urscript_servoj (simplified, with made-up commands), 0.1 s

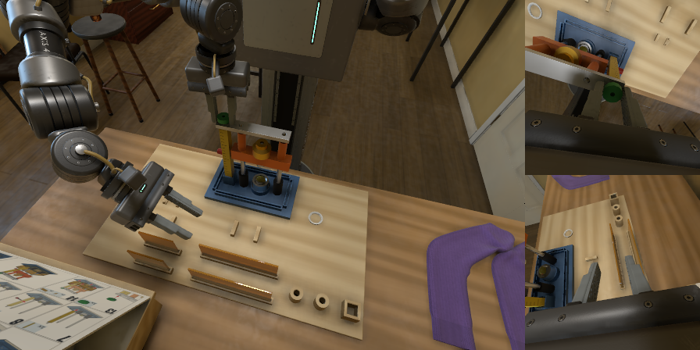R joints 103 24 -125 79 -10 38 -99, 637 -56 983, 0 77 -64, 100 0 0, 38. L joints 140 -13 -123 102 -34 38 -142, 415 -64 1056, 0 0 -100, 12 -99 0, 27. Torso joints 704. Base. Camera 829 128 1442, -59 -14 -80, -26 96 2
right: servoj([1.8029, 0.4212, -2.1858, 1.3736, -0.1778, 0.6596, -1.7227])
right: rq_move(166)
left: servoj([2.4473, -0.2331, -2.1513, 1.7854, -0.5935, 0.6692, -2.4842])
left: rq_move(192)
set_torso([0.704])
set_base([0.000, 0.000, 0.0000])

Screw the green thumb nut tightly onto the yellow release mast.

right: servoj([1.8022, 0.4208, -2.1858, 1.3723, -0.1777, 0.6607, -1.7226])
left: servoj([2.4486, -0.2331, -2.1513, 1.7815, -0.5941, 0.6753, -2.4857])
left: rq_move(157)
set_base([0.000, 0.000, -0.0002])
